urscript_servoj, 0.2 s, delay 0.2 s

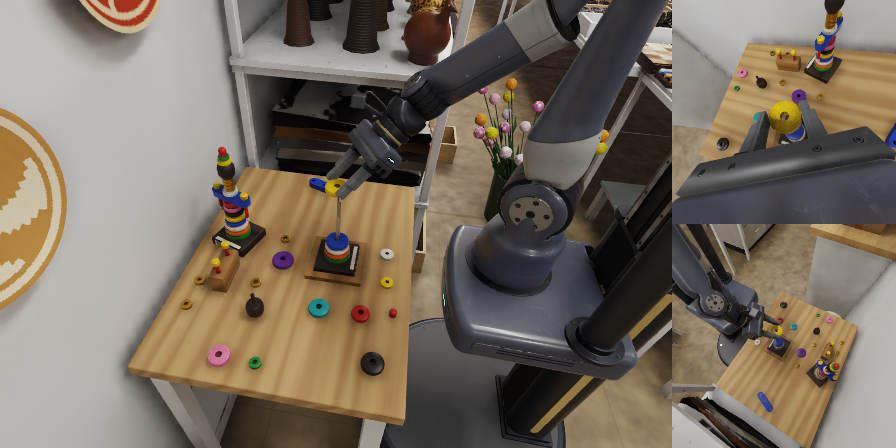R joints 24 7 127 69 38 71, 411 -17 221, 62 36 -70, 50 -87 0, 45. Torso joints 471. Base. Camera 310 577 677, 12 -72 -68, -98 -19 2
servoj([0.4251, 0.1158, 2.2182, 1.2042, 0.6674, 1.2471])
rq_move(150)
set_torso([0.471])
set_base([0.000, 0.000, 0.0000])

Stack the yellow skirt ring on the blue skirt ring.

servoj([0.4230, 0.1003, 2.2378, 1.2061, 0.6673, 1.2446])
rq_move(173)
